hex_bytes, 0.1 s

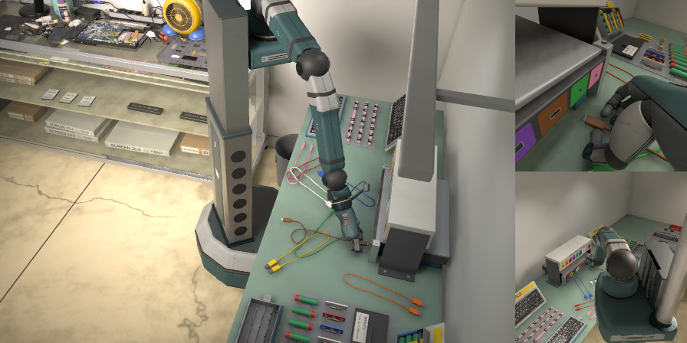R 339 1258 973, 46 88 -7, -16 0 -99, 13, tips 17 27 106, 18 66 108, 7 44 74. Base. Camera 1255, 0 69 72, 100 0 0

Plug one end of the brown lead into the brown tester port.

800800800800800800DFF80180C7FF800800800800800800800800800
